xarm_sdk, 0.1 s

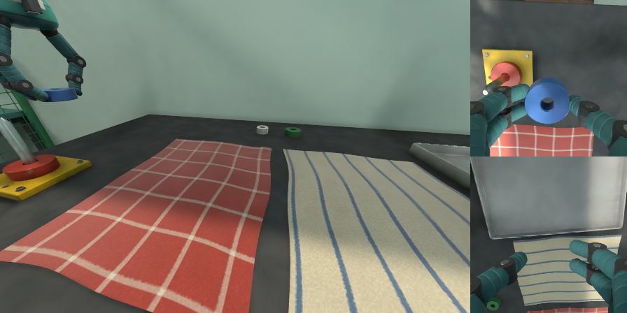R 430 -306 210, -1 0 -100, -100 2 1, 46, tips 0 -33 145, 12 31 147, -12 31 147. L 405 410 135, 1 1 -100, 100 0 1, 41, tips 0 29 145, 12 -28 146, -12 -30 147. Base. Head 14 29. Camera 187 22 162, 85 22 -48, 24 -97 0
right.set_servo_cartesian([429.6, -306.2, 209.6, 179.7, -0.2, -91.1])
right.set_gripper_position(313)
right.move_thumb(0.0, -32.6, 145.3)
right.move_index(11.5, 30.9, 146.6)
right.move_middle(-11.5, 30.9, 146.6)
left.set_servo_cartesian([404.8, 410.1, 135.5, 179.7, -0.6, 90.0])
left.set_gripper_position(277)
left.move_thumb(0.0, 29.1, 145.3)
left.move_index(11.5, -28.4, 146.5)
left.move_middle(-11.5, -29.7, 146.6)
base.move(0.0, 0.0, 0.0)
head.move(14.2, 28.5)

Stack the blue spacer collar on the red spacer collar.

right.set_servo_cartesian([429.4, -306.3, 209.7, 179.7, -0.3, -91.1])
right.set_gripper_position(317)
right.move_thumb(0.0, -32.8, 145.3)
right.move_index(11.5, 31.1, 146.7)
right.move_middle(-11.5, 31.6, 146.7)
left.set_servo_cartesian([348.0, 406.0, 137.5, 180.1, -0.2, 90.0])
left.set_gripper_position(176)
left.move_thumb(0.0, 12.3, 140.4)
left.move_index(11.5, -15.5, 143.5)
left.move_middle(-11.5, -15.8, 143.5)
base.move(0.0, 0.2, 0.0)
